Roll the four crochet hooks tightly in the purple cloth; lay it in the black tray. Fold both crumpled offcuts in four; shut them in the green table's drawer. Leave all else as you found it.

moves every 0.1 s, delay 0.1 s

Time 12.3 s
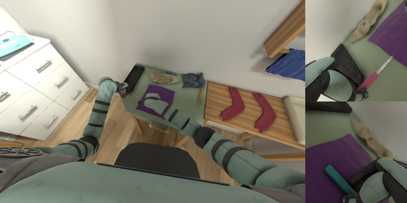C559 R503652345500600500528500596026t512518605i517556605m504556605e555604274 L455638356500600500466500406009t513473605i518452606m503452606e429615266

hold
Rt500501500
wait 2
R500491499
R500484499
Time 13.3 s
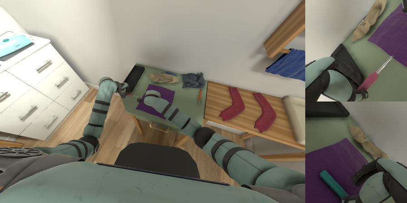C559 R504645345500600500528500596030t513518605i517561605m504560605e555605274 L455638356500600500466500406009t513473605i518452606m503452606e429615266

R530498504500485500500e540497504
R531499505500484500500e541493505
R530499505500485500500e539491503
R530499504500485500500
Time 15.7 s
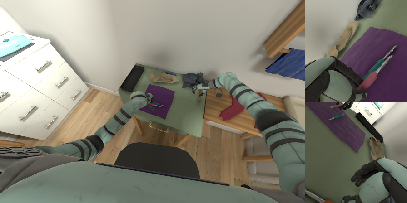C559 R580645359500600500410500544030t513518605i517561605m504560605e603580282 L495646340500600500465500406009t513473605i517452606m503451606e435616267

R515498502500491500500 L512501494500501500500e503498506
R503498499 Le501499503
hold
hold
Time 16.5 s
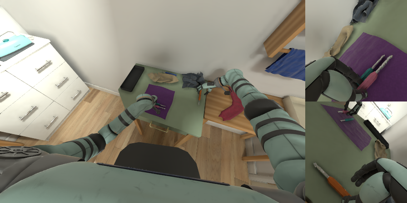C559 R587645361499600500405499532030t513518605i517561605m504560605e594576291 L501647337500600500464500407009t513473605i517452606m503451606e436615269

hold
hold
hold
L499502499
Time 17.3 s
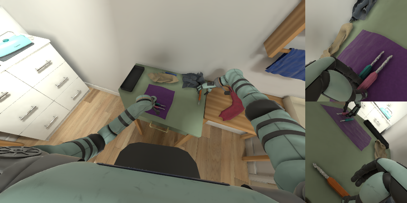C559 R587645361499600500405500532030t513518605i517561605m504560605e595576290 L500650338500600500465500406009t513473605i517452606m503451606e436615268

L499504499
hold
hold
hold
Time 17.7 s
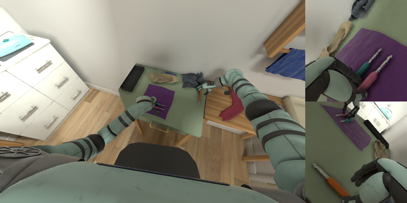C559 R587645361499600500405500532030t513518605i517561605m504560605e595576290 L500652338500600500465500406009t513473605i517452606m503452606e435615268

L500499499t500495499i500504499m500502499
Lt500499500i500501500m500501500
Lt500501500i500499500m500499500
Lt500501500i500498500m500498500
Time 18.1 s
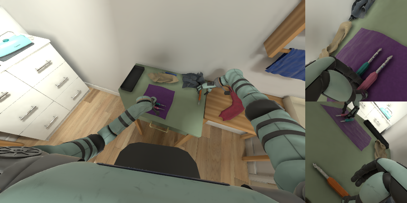C559 R587645361499600500405500532030t513518605i517561605m504560605e595576290 L500652337500600500465500406010t513474605i517451607m503451606e435615268

Lt500502500i500498500m500497500
Lt500503500i500497500m500496500
Lt500504499i500494499m500493499
Lt500501500i500495499
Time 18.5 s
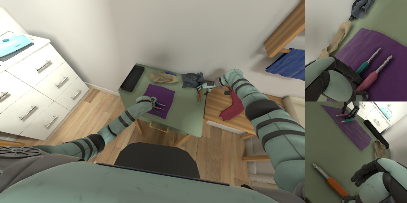C559 R587645361499600500405500532030t513518605i517561605m504560605e595576290 L500652337500600500465500406016t512476605i517448607m503448606e435615268

Lt500499500i500497499m501495500
hold
Li500501500
hold
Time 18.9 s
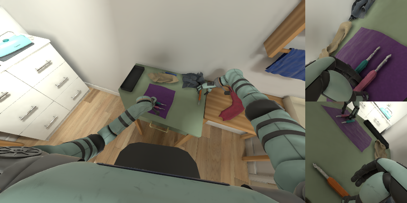C559 R587645361499600500405500532030t513518605i517561605m504560605e595576290 L500652337500600500465500406020t512476605i517445605m504443605e435615268

Lm500501500
hold
hold
Lm500502500
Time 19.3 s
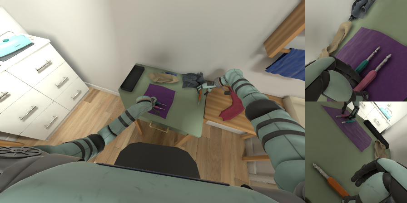C559 R587645361499600500405500532030t513518605i517561605m504560605e595576290 L500652337500600500465500406019t512476605i517445606m504444605e435615268

hold
hold
hold
L499494499
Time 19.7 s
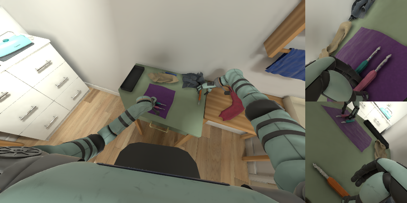C559 R587645361499600500405500532030t513518605i517561605m504560605e595576290 L500652337500600500465500406018t512476605i517445606m504445605e435615268

L499489499
L499487499500499500500
L499488499
L499492499
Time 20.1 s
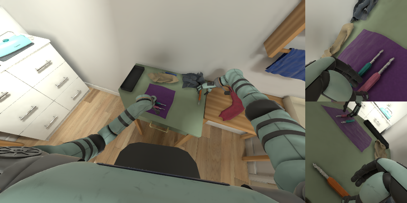C559 R587645361499600500405500532030t513518605i517561605m504560605e595576290 L500648337500600500466500406018t512476605i517445606m504445605e436615268

hold
hold
hold
L500498501t500504500i501495500m500495500
L500498503t500510500i501490500m500490500
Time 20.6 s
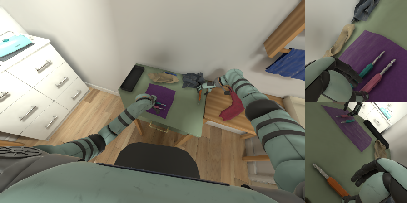C559 R587645361499600500405500532030t513518605i517561605m504560605e595576290 L500647337500600500466500406018t512476605i517445606m504445605e436615268

L500499504t500515500i500485500m500485500
L501499504t500517499i500483499m500484500
L500499503i500488500m500488500
L500499503
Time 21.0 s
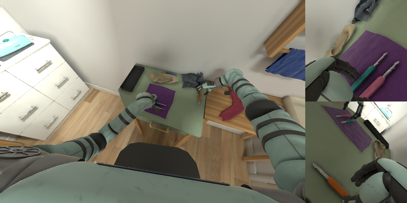C559 R587645361499600500405500532030t513518605i517561605m504560605e595576290 L501647339500600500466500406051t512492605i518428605m504429605e437615269

L500499504i500498500
L500498504
L500498503
L500499503
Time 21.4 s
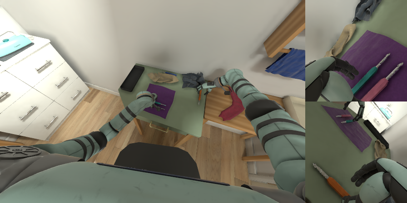C559 R587645361499600500405500532030t513518605i517561605m504560605e595576290 L501647341500600500466500406059t512496604i518425605m504425605e437614271

L500502502
L500505500
L499506499
L499507499
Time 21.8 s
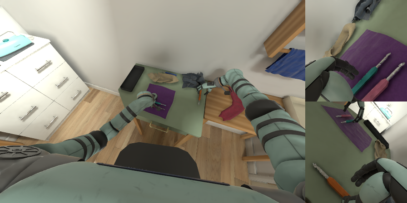C559 R587645361499600500405500532030t513518605i517561605m504560605e595576290 L501649342500600500466500406059t512496604i518424605m504424605e438614271

L499506499
L500505499
hold
L499500499
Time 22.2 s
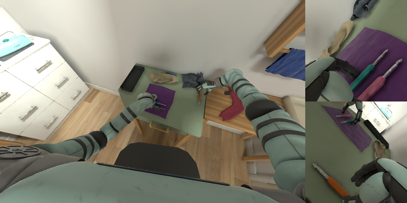C559 R587645361499600500405500532030t513518605i517561605m504560605e595576290 L501652342500600500466500406059t512496604i518424605m504424605e438614271

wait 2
L499498499t500495500i500503500m500503500
L499497499t500490500i500508500m500508500
Lt500486500i500512500m500512500
Lt500487500i500512500m500512500
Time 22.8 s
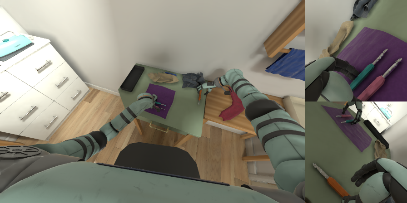C559 R587645361499600500405500532030t513518605i517561605m504560605e595576290 L501652342500600500466500406053t512493604i518428605m504427605e437614271

Lt500489500i500512500m500512500
Lt500499500i500502500m500501500
Lt501499500i500502500m500500499
Lt501497499i500502499m500501499
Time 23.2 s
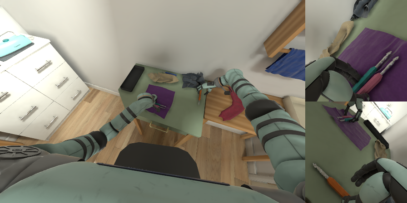C559 R587645361499600500405500532030t513518605i517561605m504560605e595576290 L501651342500600500466500406027t512480604i518440606m504440605e437614271

L500498499
hold
hold
Lt500499500i500501500
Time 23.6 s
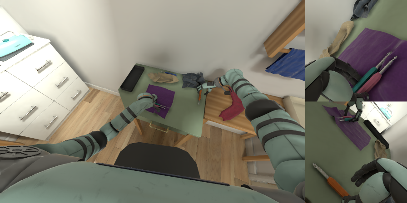C559 R587645361499600500405500532030t513518605i517561605m504560605e595576290 L501651342500600500466500406025t513478604i518442605m504441605e438614271

hold
hold
hold
L499498500m500501500
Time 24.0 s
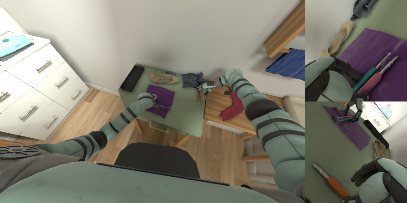C559 R587645361499600500405500532030t513518605i517561605m504560605e595576290 L501651342500600500466500406024t513478604i518442605m504441604e438614271

Le497498504
Li500501500
hold
hold
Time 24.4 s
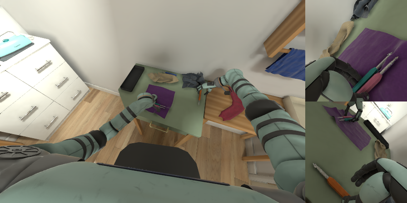C559 R587645361499600500405500532030t513518605i517561605m504560605e595576290 L501651342500600500466500406024t513478604i518442605m504442605e437614272

Lt500498500i500501500
hold
hold
Li500502500
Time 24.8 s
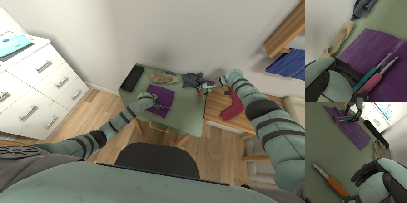C559 R587645361499600500405500532030t513518605i517561605m504560605e595576290 L501651342500600500466500406023t513478604i518442605m504442605e437614272

Lm500501500
hold
Lt500498500
hold
L499497499m500501500
L499495499t500497499i500502499
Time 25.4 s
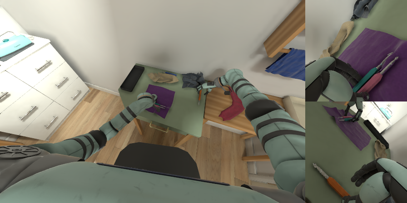C559 R587645361499600500405500532030t513518605i517561605m504560605e595576290 L501651342500600500466500406023t513478604i518443605m504442605e437614272

L500493499
L500492499i500502500m500501500
L500493499t500499500
L499493499
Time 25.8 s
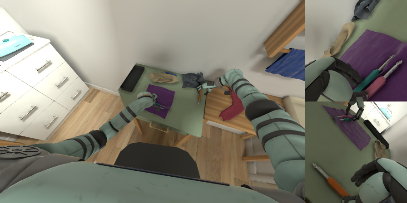C559 R587645361499600500405500532030t513518605i517561605m504560605e595576290 L501649342500600500466500406019t513476603i518445605m504443605e437614272

L499494499t499501501i500501500m500502500
Lt499499501i500504500m500504500
Lt500498501
Lt500496500i500504500m500504500
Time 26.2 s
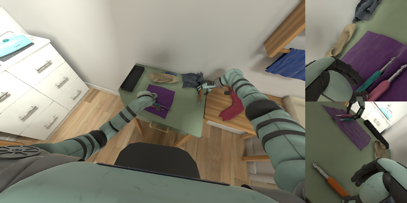C559 R587645361499600500405500532030t513518605i517561605m504560605e595576290 L501647342500600500466500406018t513476604i518446605m504445605e437614272

Lt500496500i500504500m500504500
Lt500496500i500504500m500504500
Lt500496500i500504500m500504500
Lt500496500i500505500m500504500
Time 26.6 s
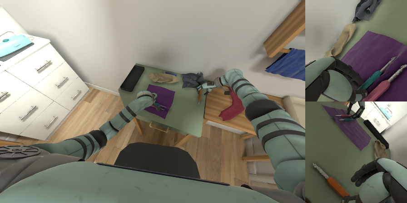C559 R587645361499600500405500532030t513518605i517561605m504560605e595576290 L501647342500600500466500406009t513472604i518451605m504450605e437614272

Lt500496500i500505500m500504500
L499499499501500499500t500503500i500499500m500497500
L498499497505500498500t500510500i500489500m500490500
L497498494510500496500t500511500i500486500m500488500
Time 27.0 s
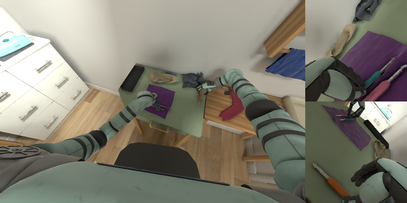C559 R587645361499600500405500532030t513518605i517561605m504560605e595576290 L501647342500600500466500406001t513468604i518456605m504454605e437614272

L496499491513500495500
L496499491514500495500
L496499492514500495500t500502500
L497499492513500494500
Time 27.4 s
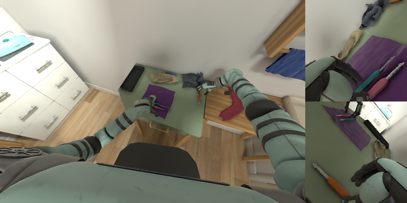C559 R587645361499600500405500532030t513518605i517561605m504560605e595576290 L500647340506598518467519408024t513478604i518442605m504442605e431616264

L497499492513500494500
L497500492513500495500
L497502494509500497500
L498504497
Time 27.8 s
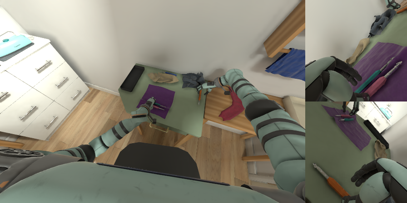C559 R587645361499600500405500532030t513518605i517561605m504560605e595576290 L499647337514592537469540414025t513479604i518442605m504442605e427617255

L500505499
L500506500e500499504
L499504500
L499501499
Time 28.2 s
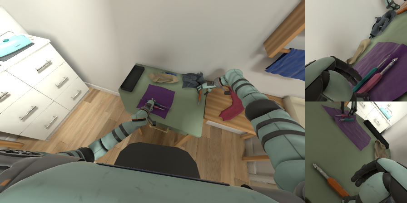C559 R587645361499600500405500532030t513518605i517561605m504560605e595576290 L499650337514591540469542415025t513479604i518442605m504442605e426617254

L499501499
L500502499
hold
hold
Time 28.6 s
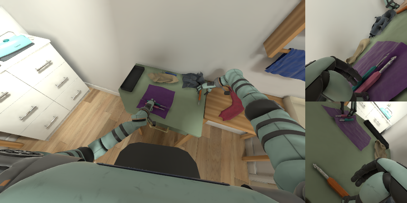C559 R587645361500600500405500532030t513518605i517561605m504560605e595576290 L499651337514591540469542415024t513478604i518442605m504442605e426617255

Lt500503501
R499498499 Lt500504501
hold
Lt500505501
L498501499
L498501496t501506501
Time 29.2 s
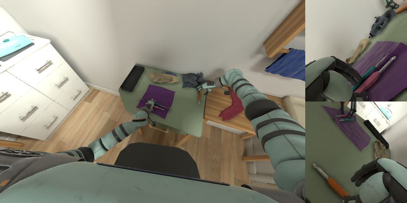C559 R587645361500600500405500532030t513518605i517561605m504560605e595576290 L499651337514591540469542415023t512477604i518442605m504442605e426617255

L497501495
L497501494t500508501
L497501494t500509501
L497500494
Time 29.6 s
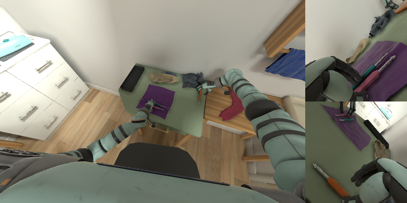C559 R587645361499600500405500532030t513518605i517561605m504560605e595576290 L498651335514591540469542415022t513476604i518442605m504442605e425618253

L498501496t500510501
L499501498
Lt499510502
hold
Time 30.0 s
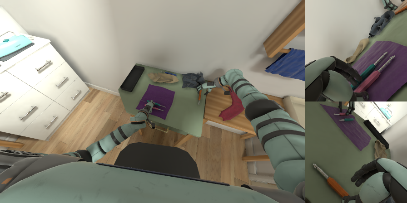C559 R587645361499600500405500532030t513518605i517561605m504560605e595576290 L498651334515591540469542415023t513477604i518442605m504442605e425618252

Lt499511502
L499499499
L499498499t499512501
L499498501496500502500
L500500502491500504500
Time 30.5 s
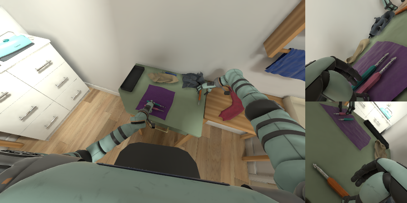C559 R587645361499600500405500532030t513518605i517561605m504560605e595576290 L498650334514591539469541414027t513481605i518442605m504442605e425618252

L500501502488500504500
L500501502487500505500
L501501503488500505500t500505500
L501501503488500504500t500503500
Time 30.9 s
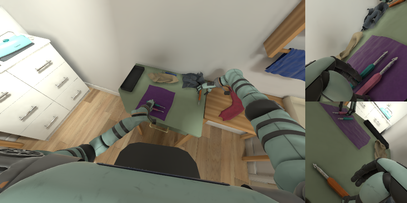C559 R587645361500600500405500532030t513518605i517561605m504560605e595576290 L498651335508597522467523408030t512484605i518442605m504442605e427617257

L500500501492500503500
Lt500499500
hold
Lt500497500
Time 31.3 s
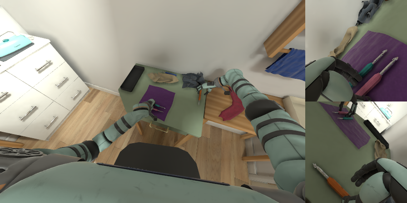C559 R587645361499600500405500532030t513518605i517561605m504560605e595576290 L498651335504599513467514407031t512485605i518442605m504442605e430617261

Lt500496500i500502500m500501501
Lt500493499i500505500m500504500
Lt500493499i500505500m500505500
Lt500494500i500505500m500505500
Lt500496500i500505500m500505500
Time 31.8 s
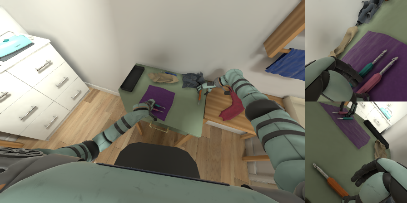C559 R587645361499600500405500532030t513518605i517561605m504560605e595576290 L498651335504599513467514407021t513479604i518445605m504445605e430617261

Lt500496500i500505500m500505500
Lt500495500i500506500m500505500
Lt500495500i500506500m500505500
Lt500499500i500502500m500505500
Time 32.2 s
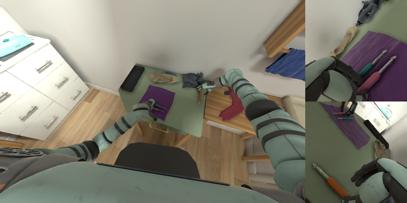C559 R587645361499600500405500532030t513518605i517561605m504560605e595576290 L498651335504599513467514407011t513474605i518451606m504451605e430617261

Lt500497499i499503499m500501499
Lt501492498i499505498m500501499
hold
Lt501491498i500506498m500503499
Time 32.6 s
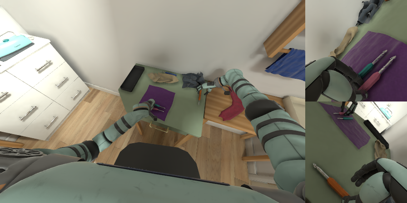C559 R587645361499600500405500532030t513518605i517561605m504560605e595576290 L498651335505599513467514407009t513474605i518453606m504452605e430617261

hold
hold
L500496499
L500493499e498499504
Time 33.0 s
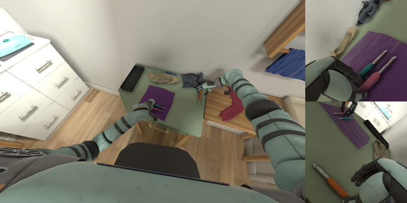C559 R587645361499600500405500532030t513518605i517561605m504560605e595576290 L498651335505599513467514407008t513472605i518453606m504452606e430617261

L499491499
L499491499
L499491499
L500492501
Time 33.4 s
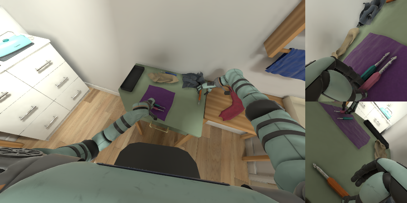C559 R587645361500600500405500532030t513518605i517561605m504560605e595576290 L498648335505599513467514407007t513472605i518453606m504452606e430616262

L504494510
L507496519
L508497523
L508498523
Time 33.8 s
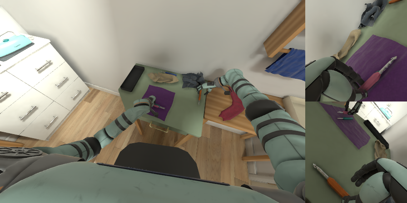C559 R587645361500600500405500532030t513518605i517561605m504560605e595576290 L500646339504599513467514407007t513473605i518453606m504452606e432616266

L507500520
L506501516
L503500508
hold
